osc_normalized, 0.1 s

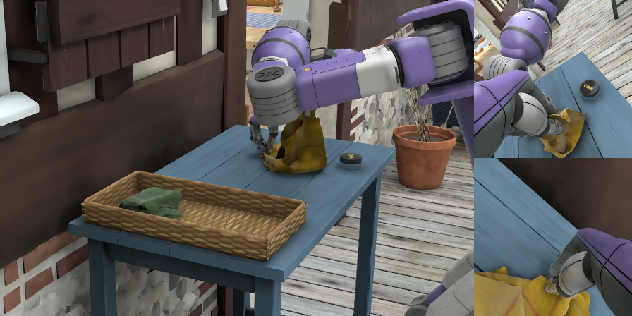R 553 -149 804, -4 -1 -100, 99 15 -4, 0, tips 14 39 125, 20 52 126, 3 50 126, -13 47 121. L 403 -52 952, 0 0 -100, -7 100 0, 0, tips 16 -39 126, 23 -51 126, 3 -50 125, -12 -47 122. Base. Camera -189 1675 1450, 39 -86 -32, -91 -41 1

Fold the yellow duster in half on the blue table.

[0.020, 0.004, 0.058, 0.000, 0.000, 0.000, 1.00, 0.000, 0.000, 0.000, 0.000, 0.000, 0.000, 0.000, 0.000, 0.000, 0.000, 0.000, 0.000, 0.000, 0.000, 0.000, 0.000, 0.000, 0.000, 1.00, 0.000, 0.000, 0.000, 0.000, 0.000, 0.000, 0.000, 0.000, 0.000, 0.000, 0.000, 0.000, 0.000, 0.000, 0.000]
